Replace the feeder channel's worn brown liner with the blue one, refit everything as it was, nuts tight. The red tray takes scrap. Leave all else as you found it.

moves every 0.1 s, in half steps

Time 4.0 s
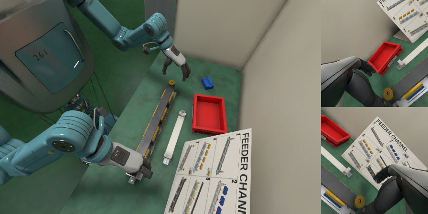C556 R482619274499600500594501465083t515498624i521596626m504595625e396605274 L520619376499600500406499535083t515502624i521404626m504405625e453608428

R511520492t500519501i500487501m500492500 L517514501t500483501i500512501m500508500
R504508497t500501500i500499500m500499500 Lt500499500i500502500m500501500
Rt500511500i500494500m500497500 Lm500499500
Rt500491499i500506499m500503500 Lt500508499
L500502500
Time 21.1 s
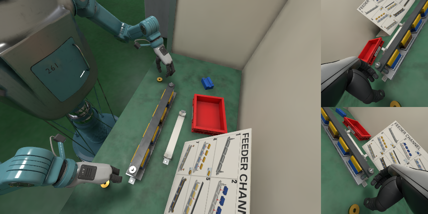C556 R460631270500600500600500500037t515521624i521573625m504574625e372619265 L508631392500600501425500566033t515476624i521429625m504427625e447617458

R578480526500462500500t500499500i500500501m500498500 L537474431499538502500t500503500i500499500m500501500
R580492527500462500500t500504499i500498500m500499500 L537482431500540500500
R570508525501462498500t500499500i500501500 L532504442498538499500
R555524520501466498500t500502500i500497500m500498500 L524528458498534499500t500498500i500502500m500502500
R530534512501480498500t500500501i500499500m500499500 L513540477498520499500t500499500i500501500m500500501
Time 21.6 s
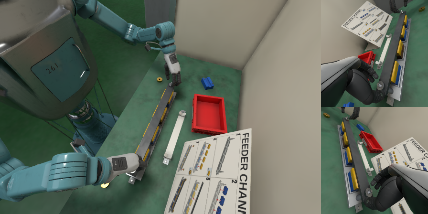C556 R478632276499600500595501532033t515523624i521571625m504571625e391614264 L516632377500600501450499587033t515477624i521430625m504429625e461613446

R509534504t500505499i500496499m500498499 L503536493t500495500i500503500m500501500
R500522500t500503500i500496500m500496500 L498524499t500497500i500503500m500504500
R498510499500500500500t500508500i500491500m500491500 Lt500492500i500509500m500510500
Rt500509501i500491501m500489501 L500504500t500498500i500503500m500503500
Rt500504500i500498500m500499500 Lt500495499i500504499m500501499
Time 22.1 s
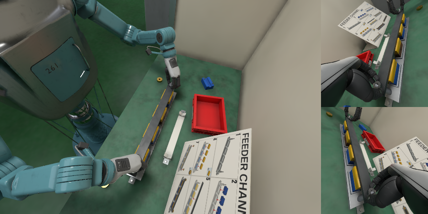C556 R478636276500600500594500533018t515530625i521562626m504563626e391615265 L516636377500600500451500587021t516471624i521435625m504435625e459614446

Rt501509497i500496498m500499499 L499504502502500501500t500490497i500506498m500502498
Rt501514495i499493497m500498498 Lt501486497i500509498m500504499
Rt501512496m500496498 Lt501488497
Rt501512496i499492497m500495498 L502502501
R503500499i500492498 Lt501488497i499507498m500504499
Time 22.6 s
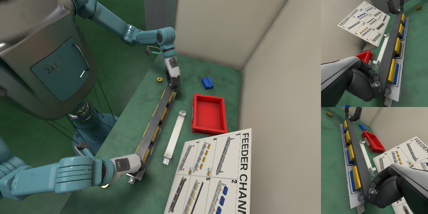C556 R478636276500600500594500533016t516532624i521562625m504564625e391616265 L516636377500600500451500587016t516468624i521438625m504436625e460614446

L502500501
R500496500 L502498501
R500488500 L502490501
R500480500 L500480500t500492498i500504499m500502499
R500468500 L500468500i500505499m500503499
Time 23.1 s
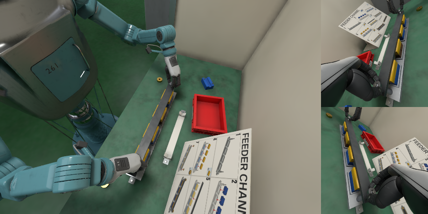C556 R478633276499600500594500533015t516532624i522562625m504563625e391615264 L516633377500600500451500587017t516468624i521438625m504436625e460613446

R499464497500502500500 L501464503500498500500t500490497i500506498
R492472485500512500500 L503474517500488500500t500492498i500505499m500503499
R481488471500522500500 L506488534500478500500
R472504460500530500500 L506504547500472500500
R469516454500532500500 L509514555500468500500
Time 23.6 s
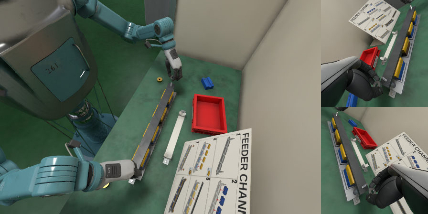C556 R473629269500600500599500516015t516532624i522562625m504563625e388614262 L517630385500600500437500578017t515468624i522438625m504436625e460612449

R468524451500534500500 L510524558500466500500
R469530454500534500500e459518507 L507530554500466500500
R473542463500532500500 L505540545500466500500
R481550471500532500500 L506550534500466500500
R489558481499534502500 L503558521502466501500
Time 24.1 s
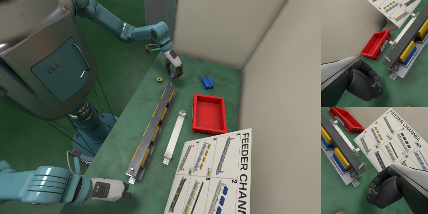C556 R467640259500600501599500486015t516532624i522562625m504563625e377619264 L519640397500600500416500555017t515468624i522438625m504436625e450616456

R493560492499534502500 L501562512502468501500i499505498
R496558498498530499500 L500558504501470498500t501490497i499506498
R500550500498526499500t500511497i499492497 L499550502501474498500
R500536500500516500500 L498534499501484498500t501489497i500507498m501504499
R500522500 L501522498t500493498i500505499m501503499
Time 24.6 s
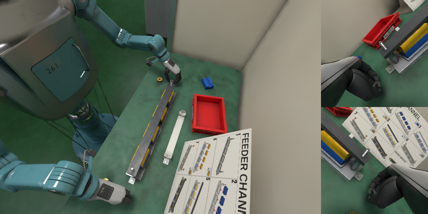C556 R466652258500600501593501465016t515532624i521561625m504563625e374624272 L519652398500600500406500535016t515468624i521438625m504436625e443622453

R500512500 L500514500
R499508502t500509497i499495498m501497499 L500510500t500494498i499503499m500502499
Rt500503500i500498500m500499500 Lt500498500i500501500m500501500
Rt500499500i500501500m500501500 L500500500t501500500i500499500m500499500
Rt500499500i500501500m500501500 Lt500501500i500499500
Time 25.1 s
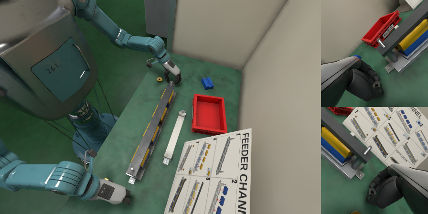C556 R466654258500600501594501465018t514530624i521563625m504564625e374625273 L519654398500600500407500536019t515469624i521437625m504435625e443623452

Rt500499500i500502500m500502500 Lt500501500i500498500m500498500
Rt500498500i500502500m500503500 Lt500502500i500497500m500497500
Rt501494500i500506500m500506500 Lt500506500i500493500m500494500
Rt501493500i500507500m500506500 Lt500509500i500492500
Rt501494500 Lt500509500
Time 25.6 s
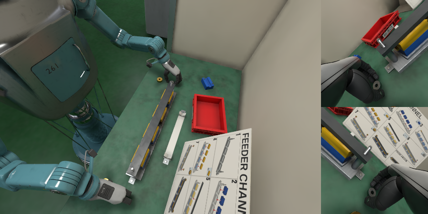C556 R466654258500600501594501465031t515524624i521570625m504571625e374625273 L519654398500600500407500536032t515476624i521430625m504429625e443623452

Ri500504500 Lt500505500
R501496498t500498500 L500498500t500501500i500498500
R500480500 L500486500
R502460501t500497500i500503500m500503500 L501468498t500502500i500497500m500497500
R506436510t500491500i500508500m500508500 L500438496t500508500i500492500m500491500
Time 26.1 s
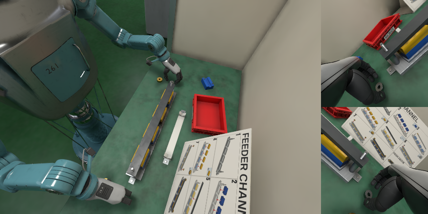C556 R466648259500600501594500465038t515520624i521574625m504574625e375624271 L519649397500600500407500536039t515480624i521426625m504427625e444622452

R515420520m500508500 L499416488
R530426543 L494420457
R547446564 L489440426499500502500
R552470571498500499500 L487468407
R546492566t500505500i500498500m500497500 L487492407t500496500i500503500m500503500
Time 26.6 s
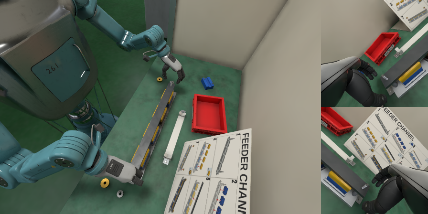C556 R476634273500600500594500465052t515513624i521580625m504581625e390622273 L517634381500600500407500536053t515487624i521420625m504419625e454620442

R527516542t500504500i500499500m500499500 L491516440i500502500m500501500
R510532516500500500500t500510499i500494500m500497500 L495530478t501489499i500506499m500503499
R499528502t500503500i500496500m500496500 L498526499t500496500i500504500m500504500
Rt500507500i500491500m500491500 L499512502t500493500i500508500m500509500
R501502498t500508500i500489500m500488500 L502504501500498500500t499492501i500511501m500511501
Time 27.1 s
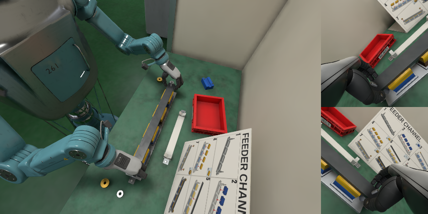C556 R478638276500600500594500465035t515522624i521572625m504573625e391623277 L516639376500600500406500535035t515478624i521428625m504427625e453622437

R501500498500498500500t500503500i500498500m500499500 Lt500498500i500501500m499500500
Rt501512498i499494499m501499499 Lt501490498i499505499m500501499
Rt502522494i499488497m501496498 Lt502479493i499511496m500503497
R500502500t502524493i499486496m500493498 Lt502476493i499515496m500507498
Rt502525492i500482495m500490497 Lt502476492i500518495m500509497
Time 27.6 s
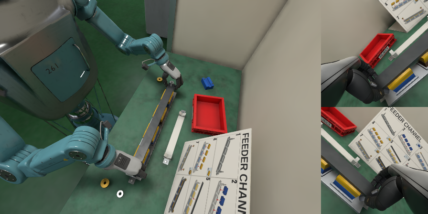C556 R478639276500600500594500465031t516525624i521571625m504571625e391623277 L516639376500600500406500535031t515474624i521429625m504428625e453622437

R500498500 L500496500m500509498
R500486500 L500486500
R500470500 L500470500
R500454500 L500454500
R496450503 L495448502
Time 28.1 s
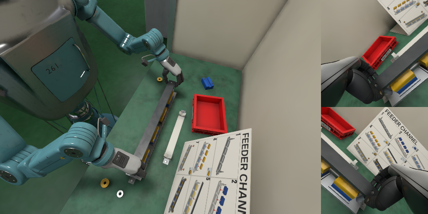C556 R478632276500600500594500465030t516525624i522570625m504571625e394622276 L516632376500600500406500535031t515474624i522429625m504429625e455621436

R476462509 L475462510
R451484519 L451484519
R432514527 L433514525
R424540530 L425540528
R434564526 L434564526
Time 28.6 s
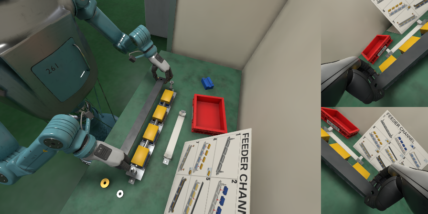C556 R464634282500600499594499465030t516525624i522570625m504571625e384625276 L501635382500600500406500535031t515474624i522430625m504429625e448624442

R450578521 L450578521
R472584511 L471582510
R489578504 L488576503
R497552501 L497552501
R500526500 L500526500
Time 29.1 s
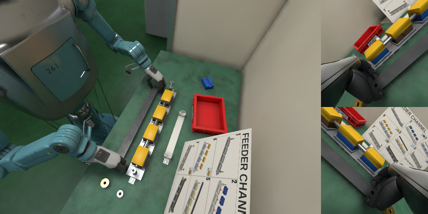C556 R458652284500600500594500465030t516525624i522570625m504571625e368629280 L496652384500600500406500535031t515474624i522430625m504429625e434628449

R500512500 L500512500
R498510499t501519495i499487497m500494499 L500510500t502482495i499513497m500506498
Rt500506498i500496499m500498499 Lt500494499i500504500m500502500
R500500500t500499500i500501500m500501500 L500498500t500501500i500499500m500499500
R500500500t500499500i500501500m500501500 Lt500501500
Rt500499500i500502500m500502500 Lt500501500i500498500m500498500
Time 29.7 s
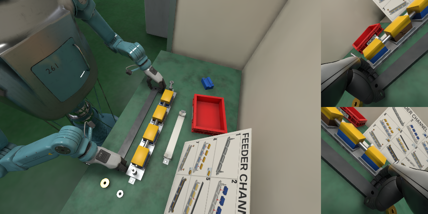C556 R458654284500600500594500465034t516523624i522572625m504572625e367629281 L496654384500600500406500535035t515477624i522428625m504428625e433628450

Rt500498500i500502500m500503500 Lt500501500i500498500m500497500
Rt500493500i500506500m500506500 Lt500506500i500494500m500494500
Rt500490500i500508500m500508500 Lt500511500i500492500m500492500
Rm500506500 Lt500509500m500495500
Ri499503500m500503500 Lt500505500i499497500
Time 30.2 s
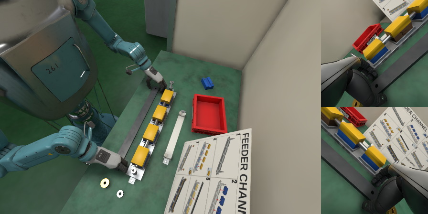C556 R458654284500600500594500465052t515513624i522580625m504581625e367629281 L496654384500600500406500535052t515487624i522420625m504420625e434628450

R500496500 L500498500
R500484500 L500484500
R502464501t500498500i500502500m500502500 L500468500t500502500i500498500m500498500
R508436506t500494500i500507500m500507500 L500448500t500506500i500493500m500493500
R519418516m500506500 L502434496t500506500
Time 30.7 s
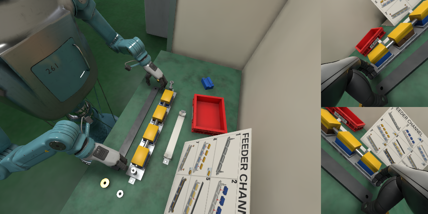C556 R459644285500600500594500465061t515509624i521585625m504585625e371629280 L496645384500600500406500535060t515491624i521415626m504416625e436627449

R541424535 L509428486
R563446554 L518432475
R577472566 L532452460
R582490570 L542472445
R583500573e582476523 L546488436
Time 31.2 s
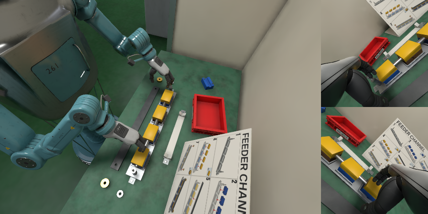C556 R477634300499600500594500465065t515507624i521587625m504587625e395627287 L504633374499600500406499535066t515493624i521413625m504413625e449624437

R583504573e580462500 L545502437
R577512566e571456490 L538520447
R564522557503502499500t500504500i500497500m500497500e557460492 L528534460499502497500t500496500i500502500m500503500
R537536533t500506500i500495500m500495500e525480494 L515546478t500494500i500505500m500505500
R513544510t500508500i500492500m500493500 L504548491t500492500i500507500m500507500
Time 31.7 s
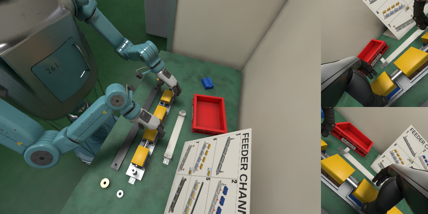C556 R493640314499600500593501464058t515511624i521584625m504583625e412617287 L511640363500600500406500535058t515489624i521416625m504416625e453623427

R500534500t500511500i500489500m500489500 L500534500t500488500i500511500m500511500
R498516499t500511500i500488500m500488500 L499514502t500489500i500512500m500512500
Rt500501500i500499500m500499500 Lt500499500i500501500m500501500
Rt500506499i500498499m500501499 L500502500t500495499i500503499m500500499
Rt501514498i500493499m500498499 Lt501487497i500507498m500502498
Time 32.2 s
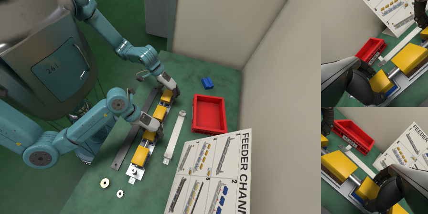C556 R492643314500600500593500464043t515518624i521576625m504577625e410619287 L511643363500600500406500535043t515482624i521424625m504423625e451624428

Rt501518497i500489498m500495499 Lt501482496i500511498m500506498
Rt501516497
R500498500t501519496i499486497m500492498 L500498500t501482496i499513498m501508499
R500486500 L500484500
R496472503 L495472502
R472474511e495496487 L471474510
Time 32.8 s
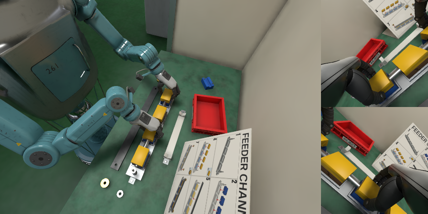C556 R492641314500600500593500464041t515520624i521575625m504576625e411618287 L511641364500600500407500535041t515480624i521425625m504424625e452624428

R443488522e476508484 L442488523
R417512531e454526489 L418510532
R405530537 L405530537
R400542539 L401542537
R401542539 L402542538
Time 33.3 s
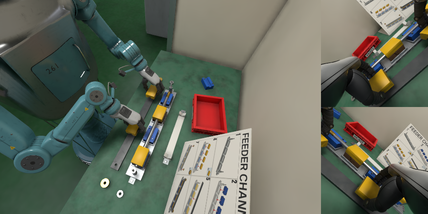C556 R471644322500600500593500464041t515520624i521575625m504576625e398625284 L490644371501600500406501535041t515480624i521425625m504424625e438629439

R408540536 L408538536e430506560
R421534531 L419534530e439500553
R453526520 L452526517e460498532
R484518506 L484518506
R500514500 L500514500
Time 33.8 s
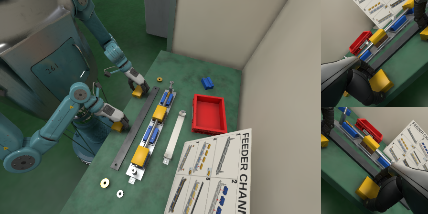C556 R455652328500600500593500464041t515520624i521575625m504576625e386629285 L474652377501600500406501535041t515480624i521425625m504424625e425630450

R500512500t501515497i500490498m500495499 L502512501t501486498i500510499m500505499
R500504500t500505500i500497500m500498500 L500504500t500495500i500503500m500502500
Rt500499500i500501500m500501500 Lt500501500i500499500m500499500
Rt500499500i500501500m500501500 Lt500501500i500499500m500499500
Rt500498500i500502500m500502500 L500500500t500501500i500498500m500498500
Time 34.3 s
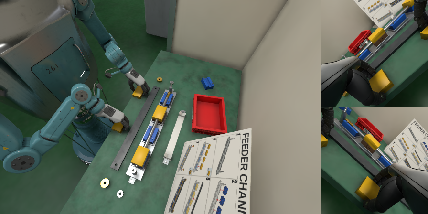C556 R455653328500600500593500464045t515517624i521577625m504577625e385629285 L474653377500600500406500535045t515483624i521423625m504423625e424630450

Rt500498500i500502500m500503500 Lt500502500i500498500m500497500
Rt500494500i500506500m500506500 Lt500506500i500494500m500494500
Rt500489500i500510500m500510500 Lt500511500i500490500m500490500
Rt500491500i500508500m500507500 Li500492500m500493500
Lm500496500
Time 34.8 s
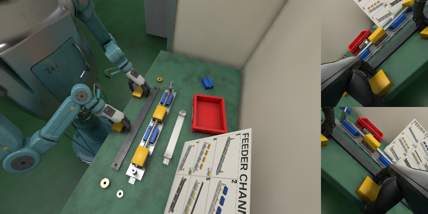C556 R455653328500600500593500464064t515507625i521586625m503586625e385629285 L474653377500600500406500535064t515493624i521414626m504413625e424630450

hold
R500494500m501501500 L500496500
R500486500 L500488500
R503466495 L503466495
R509444486e532488493 L509442486
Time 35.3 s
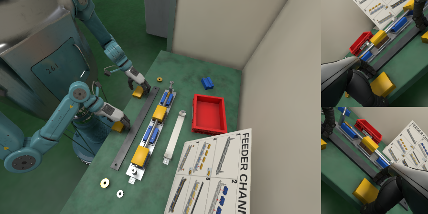C556 R455648327500600500593500464066t515506625i521587625m504587625e387629285 L474648377500600500406500535066t515494624i521413626m504413625e426630449

R524438467 L524438467
R542450445500498500500 L542450445
R551464429 L552466427
R555476422 L556476420
R556482420 L556482420e568476428
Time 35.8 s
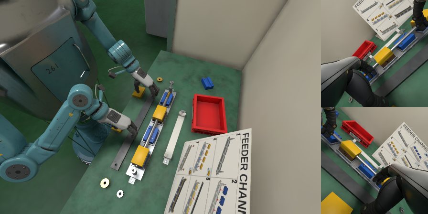C556 R467638311500600500594500465066t515506625i521587625m504587625e394623278 L486638360500600500406500535066t515494624i521413626m504413625e440630428

R558482419 L556482420e585458447
R558482419498500499500 L558484421e589446458
R556486420 L559486422e583438460
R546506431 L550508433e565446471
R535536450i500499500 L537538451497498501500t500499500m500501500e537466487
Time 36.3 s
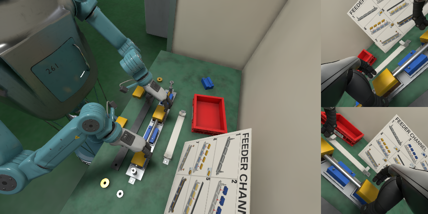C556 R482636291499600500594501465066t515506625i521587625m504587625e398616270 L500637341500600501406500535066t515494624i521413626m504413625e461617416

R520546472t500505500i500494500m500495500 L521548475t500494500i500504500m500505500e512490499
R507536490 L508536493i500505500
R500518500t500510500i500490500m500490500 L500520500t500490500i500510500m500510500
R499510502t500511500i500488500m500488500 L500510500t500489500i500512500m500512500
Rt500511500m500488500 Lt500489500i500512500m500511500
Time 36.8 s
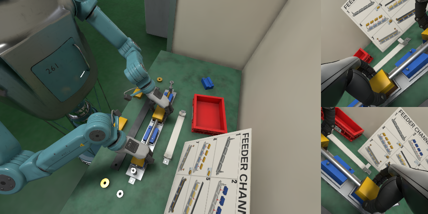C556 R483643289500600500594500465043t515517625i521575625m504575625e396617270 L502643339500600500406500535043t515483625i521425626m504425626e462616416

Rt500508500i500501500m500495500 Lt500496500i500505500m500505500
Rt500502500i500498500m499500500 L499502502m500501499
Rt501510498i500493499m500498499 Lt501489498i500507498m500503498
Rt502517496i500487497m500494498 Lt502482496i500512497m500506498
R500490500t502518496i500486497 L500492500t501481496m500507498
R500474500t502520496i500485497m500491498 L500476500t501480496i499514497m500509498
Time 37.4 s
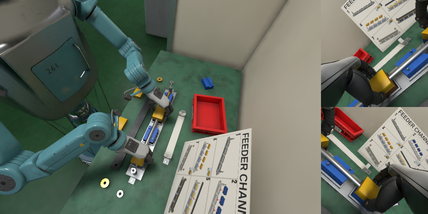C556 R483642289500600500594500465041t515518624i521574625m504575625e396617270 L502642339500600500406500535041t515482624i521426625m504425625e462616416

R481470507 L481470507
R454480518t501520496m500492498 L454478518
R426502529 L426500529
R410524535 L409524534
R402538538e418518494 L403538536e458534542
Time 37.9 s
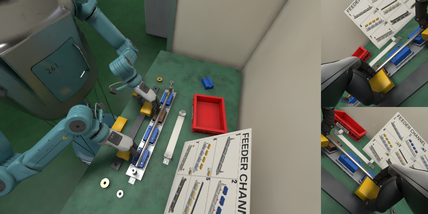C556 R467642295500600500594499465041t515518624i521573625m504574625e387620269 L486642345500600499406500535041t515482624i521426625m504426625e458620421

R400542539e414514494 L401542537e455532543
R405540537e419510499 L405540537e454528540
R413538534 L413536534
R440530523 L440530523
R473522509 L473522509
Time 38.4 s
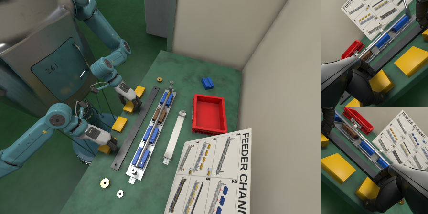C556 R446651303501600500594499465041t515518624i521573625m504574625e367622268 L465651353500600499406500535041t515482624i521427625m504426625e446627431

R495514502 L495516502
R502510501t501519496i499487497m500493498 L502512501t501481496i500513497m500507498
R502506501t500509499i500494499m500497499 L500506500t500491498i500506499m500504499
Rt500499500i501500500m500501500 Lt500501500i500499500m501500500
Ri500501500 Lm500499500
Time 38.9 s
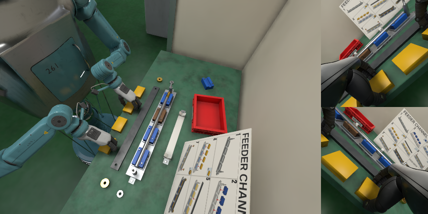C556 R446653303500600500594500465043t515516625i522574625m504575625e366622269 L465653353500600500406500535043t515484624i521426625m504426625e445627431

Rt500499500i500502500m500502500 Lt500501500i500498500m500498500
Rt500499500i500502500m500502500 Lt500501500i500498500m500497500
Rt500497500i500503500m500503500 Lt500503500i500496500m500496500
Rt500492500i500509500m500508500 Lt500508500i500491500m500492500
Rt500491500i500511500m500510500 Lt500509500i500490500m500490500
Li500492500
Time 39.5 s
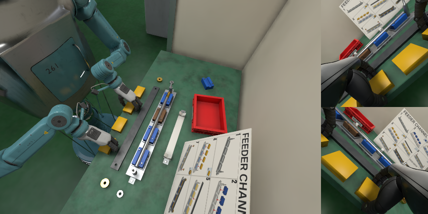C556 R446653303500600500594500465059t515509625i522583625m504583625e366622269 L465653353500600500406500535059t515491624i521417625m504417625e445627431

hold
R500496500t500499500m500502500 L500496500
R500476500 L500476500
R504454500t500502500i499497500m500498500 L504452500t501497500i500502500m500502500
R537454498t500508500i499492500m500492500 L537452498t500491500i500508500m500508500
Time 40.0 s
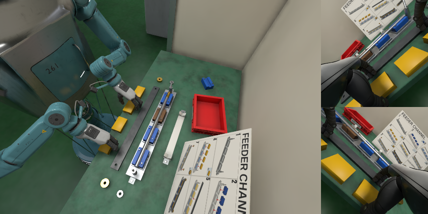C556 R446648303500600500594500465066t515506625i521587625m504587625e368622268 L465648353500600500406500534066t515494624i521413625m504413625e446627430

R575468496t500511500i500488500m500488500 L576468494t500488500i500512500m500512500e544476492
R602474495t500511500i500488500m500488500 L601476493t500488500i500512500m500512500
R608474496t500510500i500489500m500489500 L607476493500502500500t500490500i500511500m500511500
R607474498t500509500i500495500m500495500e597484520 L607474493t500492500i500505500m500505500
R606478497t500503500i500496500m500496500 L605478493t500498500i500504500m500504500
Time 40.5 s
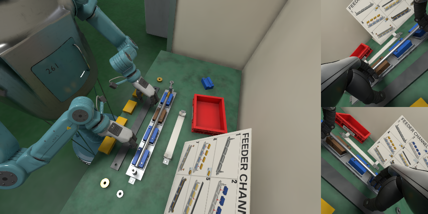C556 R471640303499600500594500465035t515521625i521570625m504571625e392621274 L490640351499600500406499535034t515478625i521429625m504429625e458620427

R597492495t500504500 L596492495i500501500m500501500
R581510497501502498500t500503499i500496499m500497499 L581510497t500497499i500504499m500502499
R550528497t500502500i500499500m500499500 L550528497t500499500i500501500m500501500
R518538500t500502500i500498500m500498500 L518538500t500498500i500502500m500501500
R500536500t500502500i500500501m500500501 L498536499t500495499i500503500m500502500
